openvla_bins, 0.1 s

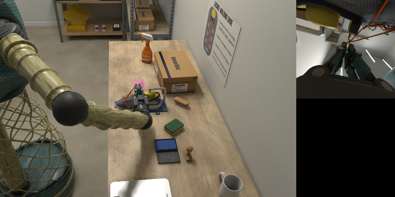R -56 -53 1447, -15 -71 69, -99 7 -14, 6. Base. Camera 1032, 4 -77 -63

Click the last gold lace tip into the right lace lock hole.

128 128 128 128 128 128 1 128 128 128
